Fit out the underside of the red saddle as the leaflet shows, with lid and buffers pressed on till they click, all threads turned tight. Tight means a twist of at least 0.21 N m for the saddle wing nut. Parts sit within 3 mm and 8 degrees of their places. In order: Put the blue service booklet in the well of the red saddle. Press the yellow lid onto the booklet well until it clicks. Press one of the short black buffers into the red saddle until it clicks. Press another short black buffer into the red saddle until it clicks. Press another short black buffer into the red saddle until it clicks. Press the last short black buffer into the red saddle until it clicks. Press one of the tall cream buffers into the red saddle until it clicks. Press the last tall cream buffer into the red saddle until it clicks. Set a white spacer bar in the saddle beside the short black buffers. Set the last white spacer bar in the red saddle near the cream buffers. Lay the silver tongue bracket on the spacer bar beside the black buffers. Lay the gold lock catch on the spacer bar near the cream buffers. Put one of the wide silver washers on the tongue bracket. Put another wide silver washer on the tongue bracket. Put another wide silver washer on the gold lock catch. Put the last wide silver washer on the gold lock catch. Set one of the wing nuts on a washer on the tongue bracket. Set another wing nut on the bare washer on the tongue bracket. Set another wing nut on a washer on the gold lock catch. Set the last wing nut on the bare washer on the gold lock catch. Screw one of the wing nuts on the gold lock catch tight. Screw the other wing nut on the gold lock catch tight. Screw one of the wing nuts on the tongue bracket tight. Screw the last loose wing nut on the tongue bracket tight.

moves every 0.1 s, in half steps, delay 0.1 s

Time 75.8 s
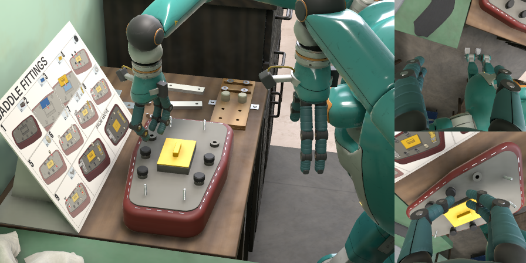C534 R475695550502600504555496583021t500481644i512519646m488519646e516629607 L542653480501600500494500600126t500575645i512426647m488426647e575618417

R576490604498496500500
R578498606t500498501
R580500606500496500500
R580502606500494500500t500499500e564490610
R578504606e574490605
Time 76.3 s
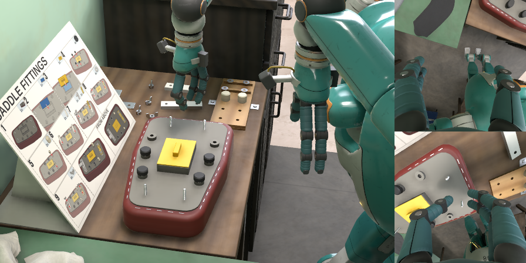C534 R496693578501600503552497585027t500478645i512521647m488521647e527622640 L542653480501600500494500600126t500575645i512426647m488426647e575618417

R576510606500496498500t500499500
R576518606500494498500m500501500
R576530602
R571542599500496500500
R564552590500496500500
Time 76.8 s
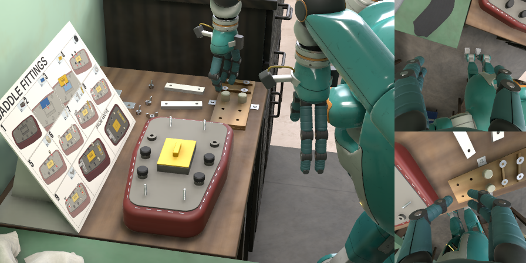C534 R516698607501600502549498587028t500477645i512521647m488522647e550623667 L542653480501600500494500600126t500575645i512426647m488426647e575618417

R557556578
R542546556500498500500
R526532537
R512518519
hold
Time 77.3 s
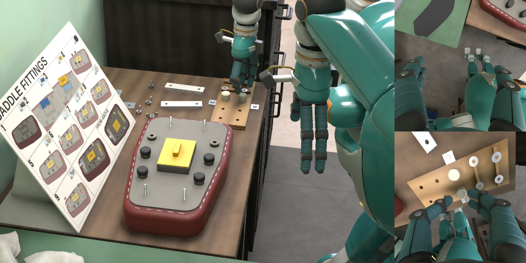C534 R528709623500600501547499588028t500477645i512521647m488522647e571628679 L542653480501600500494500600126t500575645i512426647m488426647e575618417

hold
hold
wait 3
R500516498
R500532498
R500536498
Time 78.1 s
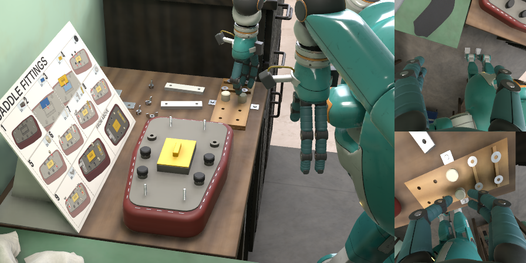C534 R528711623500600501547499588028t500477645i512521647m488522647e571628679 L542653480501600500494500600126t500575645i512426647m488426647e575618417

R498528500
R500516500
hold
hold
hold
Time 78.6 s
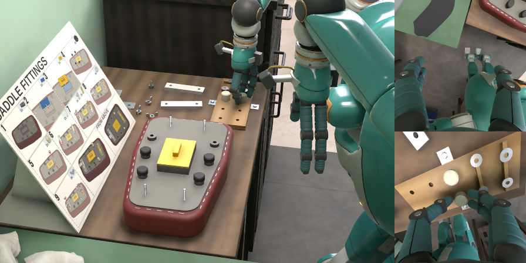C534 R528717622500600501547499588028t500477645i512521647m488522647e568630679 L542653480501600500494500600126t500575645i512426647m488426647e575618417

Rt500504500i500495500m500495500
hold
Rt500504500i500495500m500495500
Rt500501500i500499500m500499500
Rt500506498i500495498m500495498
Rt500512496i500491497m500491497
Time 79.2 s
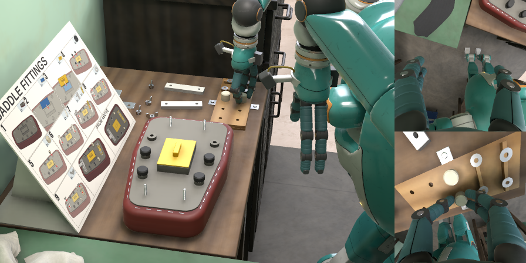C534 R528717622500600501547499588020t500481645i512517647m488518647e568630679 L542653480501600500494500600126t500575645i512426647m488426647e575618417

Rt500516494i500487496m500488496
hold
Rm500489496
Rt500512495i500490496m500490496
Rt500510496i500491497m500491497
Rt500509497i500492497m500492498
Rt500508497i500493497m500493498
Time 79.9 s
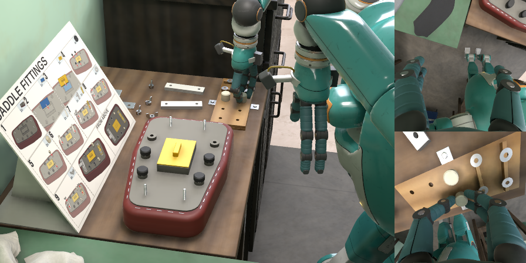C534 R528717622500600501547499588015t500484645i512515646m488515646e568630679 L542653480501600500494500600126t500575645i512426647m488426647e575618417

R500496500m500494498
R500486500t500507497i500494498
R497472492t500507498m500495498
R494458479i500495498
R487446455e466482480
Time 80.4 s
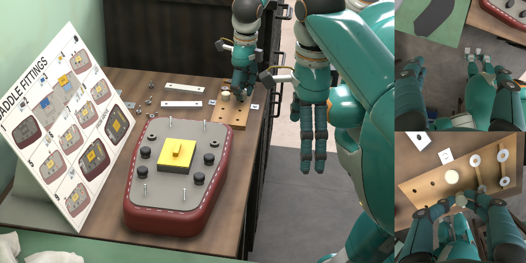C534 R528714622500600501547499588015t500483645i512515646m488516646e569629679 L542653480501600500494500600126t500575645i512426647m488426647e575618417

R478438428
R472438407t500506497
R468450393500500498500t500506498
R467464385i500495499m500496499e396476417
R465478381t500507497i500494498m500495498e399480402
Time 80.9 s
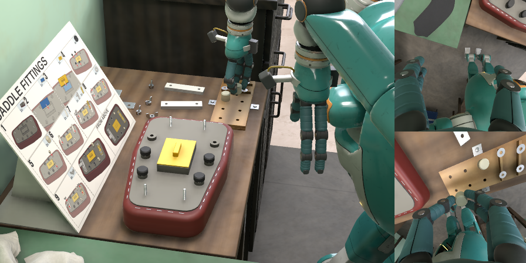C534 R523700605500600502547499588016t500483645i512515646m488516646e551624668 L542653480501600500494500600126t500575645i512426647m488426647e575618417

R465488379t500508497m500494498e408488397
R464496377e418494392
R465502383e432496391
R468508391
R474514410
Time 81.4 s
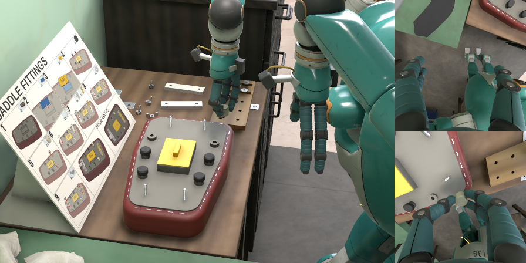C534 R512696570501600502547498588015t500483645i512515646m488516646e527620640 L542653480501600500494500600126t500575645i512426647m488426647e575619417

R483516437
R490514465
hold
hold
hold
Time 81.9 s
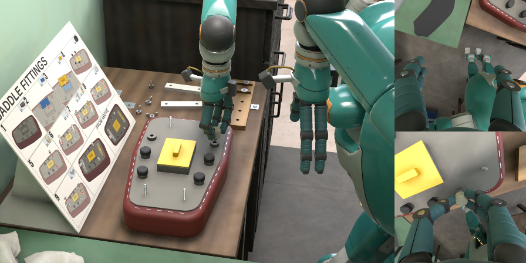C534 R508699554501600502547498588015t500483645i512515646m488516646e520623626 L542653480501600500494500600126t500575645i512426647m488426647e575619417

hold
hold
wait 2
R498506498502500500500
R496514498504500500500
R498518500504500500500
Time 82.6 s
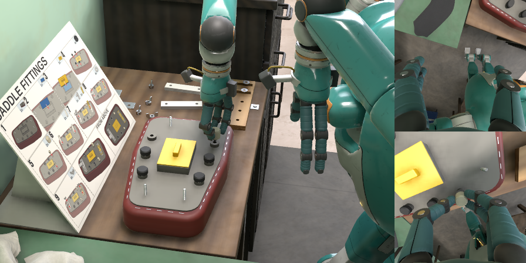C534 R508700555501600502547498588015t500483645i512515646m488516646e520623625 L542653480501600500494500600126t500575645i512426647m488426647e575619417

R500518500
hold
R500504500
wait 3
Rt500517493i500486495m500487495
Rt500528485i500477490m500478490
R498506500t500532481i500474487m500474487
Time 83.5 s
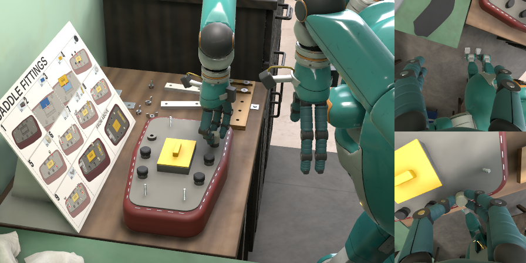C534 R508703555501600504547497588014t500484644i512515646m488515646e519624624 L542653480501600500494500600126t500575645i512426647m488426647e575619417

R498512500i500473487m500473487
R500518500
R500522502
R498526502i500474487
R498526502
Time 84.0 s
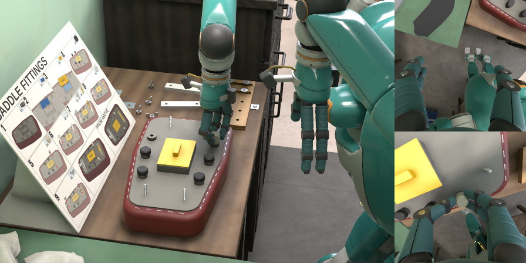C534 R508703554500600503547497588012t500486643i512514646m488515645e519625624 L543653480501600500494500600126t500575645i512426647m488426647e575619417

R498522502
R498510502
R498504502
R498500502
R498498502
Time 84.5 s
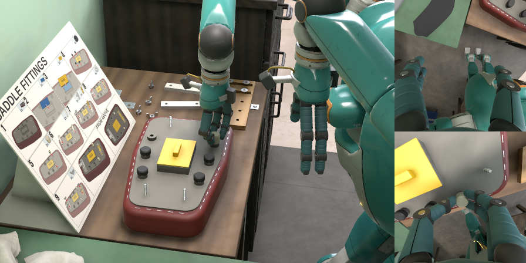C534 R508703554501600504547496588012t500486643i512514645m488515646e519625624 L542653480501600500494500600126t500575645i512426647m488426647e575619417

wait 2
Rt500524487i500480491m500480491
R498500502t500509497i500493498m500493498
R498502502t500499500i500501500m500501500
R498500502t500498500i500502500m500502500
R498478504t500497500i500503500m500503500
R502456514i500503500m500503500
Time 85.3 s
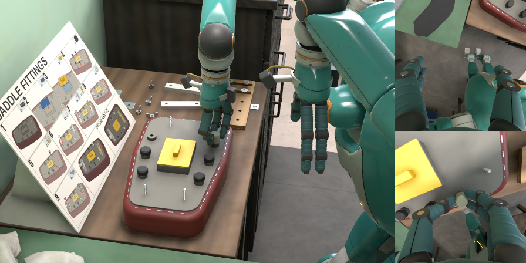C534 R508703555501600504547496588018t500482644i512516646m488517646e519625624 L542653480501600500494500600126t500575645i512426647m488426647e575619417

R507448544t500499499e527466547
R513458577t500498500i500503500m500502500
R513472601t500497500i500503500m500502500
R514488611498500500500t500497501
R515498615
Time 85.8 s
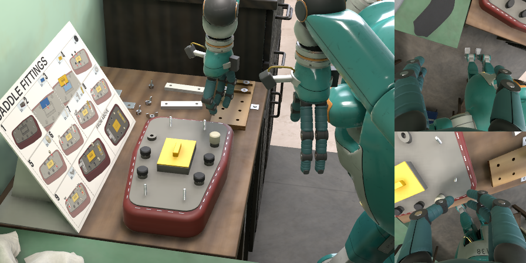C534 R510692573500600503547497588024t500479644i512520646m488520646e527619639 L542653480501600500494500600126t500575645i512426647m488426647e575618417

R517506615t500498501m500501500
R516518613e576512586
R516528611500500500500i500501501e581512578
R514540607
R513548601500500500500
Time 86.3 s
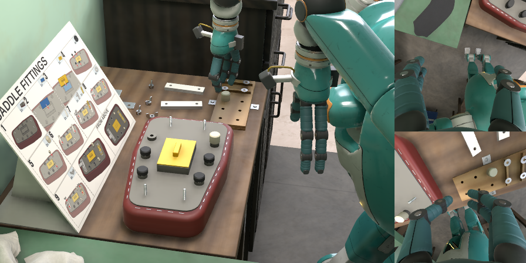C534 R514695600500600502547498588027t500477645i512521646m488521646e547622665 L542653480501600500494500600126t500575645i512426647m488426647e575618417

R512554589
R508550576500500500500
R506540556
R504528538
R504516518
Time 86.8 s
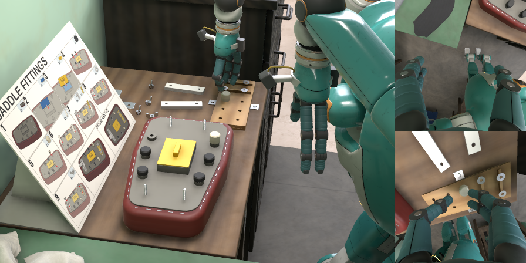C534 R517708623500600501547499588028t500477645i512522647m488522646e564628676 L542653480501600500494500600126t500575645i512426647m488426647e575618417

R501504506
R500500500
hold
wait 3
R500516498
R500532498
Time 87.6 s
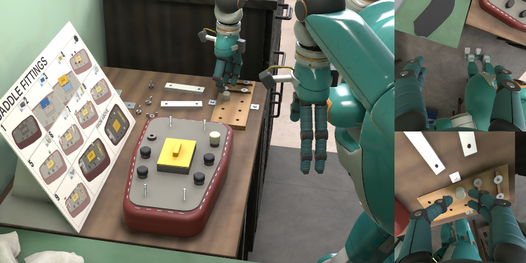C534 R517710625500600501547499588028t500477645i512522647m488522646e565628677 L542653480501600500494500600126t500575645i512426647m488426647e575618417

R500536498
R500530500
R500518500
hold
hold
